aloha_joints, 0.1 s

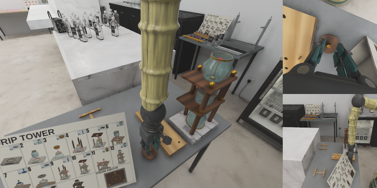R joints 113 -2 1 113 12 1 17, 597 -202 829, 1 -1 -100, 44 90 0, 34. Torso joints 823. Camera 480 78 1382, 39 -67 -64, -87 -50 0
[1.974, -0.044, 0.012, 1.979, 0.208, 0.011, 0.293, 0.31, 0.823]

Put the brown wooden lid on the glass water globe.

[1.965, -0.039, 0.011, 1.973, 0.206, 0.013, 0.291, 0.31, 0.823]
